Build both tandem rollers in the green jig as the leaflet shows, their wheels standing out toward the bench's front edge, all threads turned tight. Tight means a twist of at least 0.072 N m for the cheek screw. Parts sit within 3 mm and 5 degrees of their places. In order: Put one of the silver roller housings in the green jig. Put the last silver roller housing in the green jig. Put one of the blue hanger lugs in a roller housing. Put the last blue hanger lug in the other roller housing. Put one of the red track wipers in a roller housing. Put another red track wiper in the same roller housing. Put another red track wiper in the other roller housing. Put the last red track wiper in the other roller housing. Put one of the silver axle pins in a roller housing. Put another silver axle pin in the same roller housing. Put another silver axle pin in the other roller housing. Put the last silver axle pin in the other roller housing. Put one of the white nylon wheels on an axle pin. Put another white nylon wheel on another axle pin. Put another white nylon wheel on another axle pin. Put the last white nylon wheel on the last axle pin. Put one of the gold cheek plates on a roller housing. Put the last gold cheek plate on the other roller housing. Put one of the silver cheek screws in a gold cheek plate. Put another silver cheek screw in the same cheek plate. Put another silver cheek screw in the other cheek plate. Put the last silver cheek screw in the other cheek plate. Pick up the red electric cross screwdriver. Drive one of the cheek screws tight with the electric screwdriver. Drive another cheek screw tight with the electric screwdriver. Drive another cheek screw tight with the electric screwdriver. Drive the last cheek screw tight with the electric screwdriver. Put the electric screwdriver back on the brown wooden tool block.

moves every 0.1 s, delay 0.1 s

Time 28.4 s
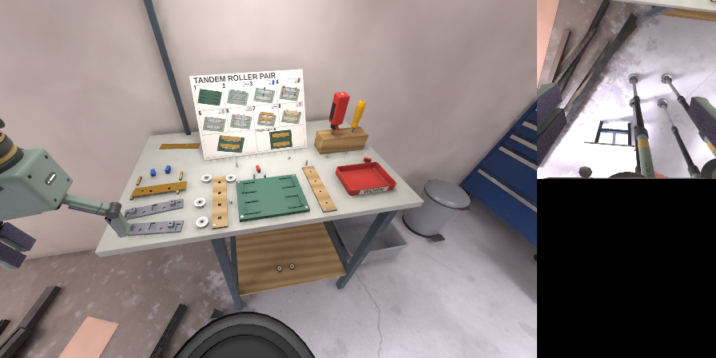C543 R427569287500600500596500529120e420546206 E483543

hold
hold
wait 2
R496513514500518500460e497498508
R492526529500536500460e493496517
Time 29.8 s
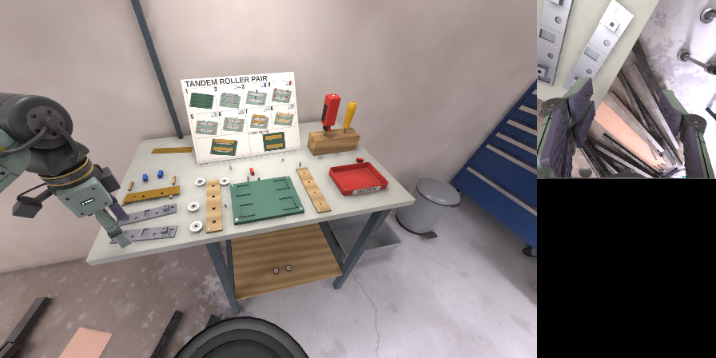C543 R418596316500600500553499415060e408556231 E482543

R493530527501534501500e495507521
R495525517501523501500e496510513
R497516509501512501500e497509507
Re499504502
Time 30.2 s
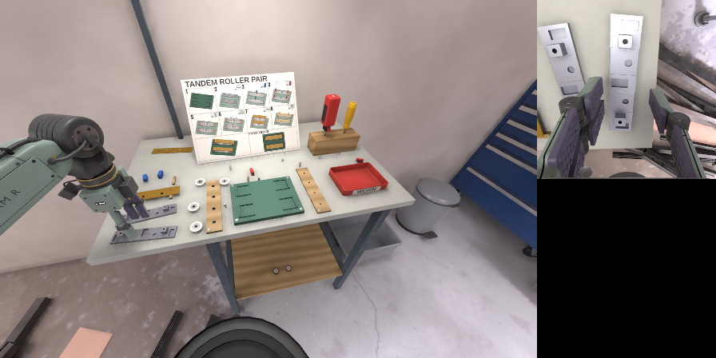C543 R416606326500600500515500401049e406559237 E482543

hold
hold
R500506499
R500512498
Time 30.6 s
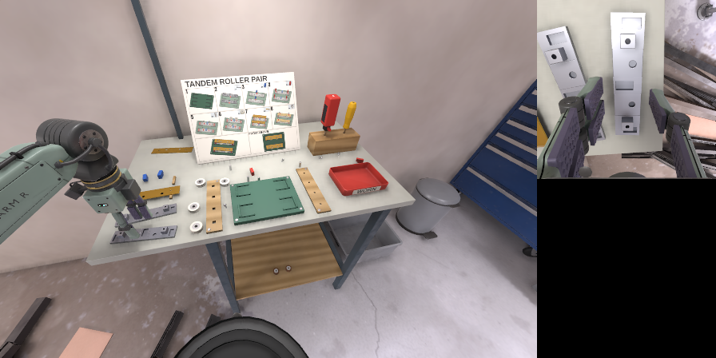C543 R415608327500600500511500401049e406560237 E482543

R500514498
R500513499
R500513499e500503499
R500512500
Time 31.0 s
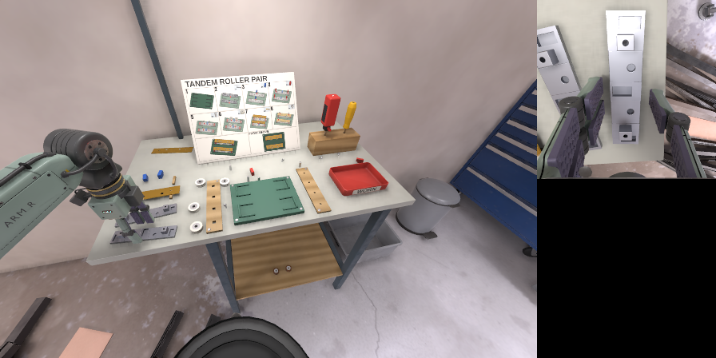C543 R415613326500600500511500401049e405563237 E482543

R499507500
hold
R500500500
R500500500499500499478
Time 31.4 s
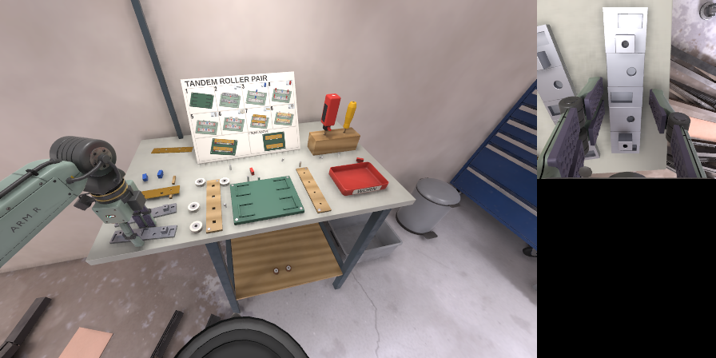C543 R415616326500600500511500401049e405563236 E482543

hold
R500500500500500500500
hold
hold
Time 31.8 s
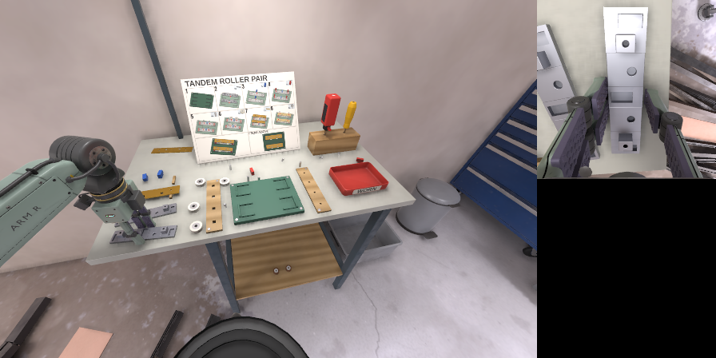C543 R415616326500600500511500401036e405563236 E482543

hold
hold
hold
R503489501
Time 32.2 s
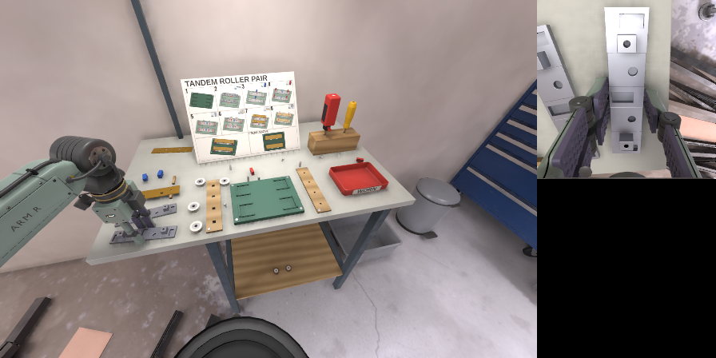C543 R415616326500600500511500401036e405563236 E482543

R509480504500499500500
R520480511
R531486518500499500500e501487523
R540493522500499500500e501489529
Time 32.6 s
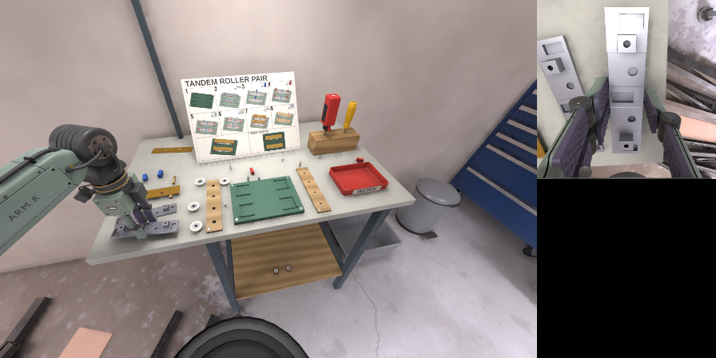C543 R419610328500600500512500401036e406561240 E482543

R545496524500498500500e502490534
R548498526e504491538
R547498526500498500500e506491539
R547497525e508492540
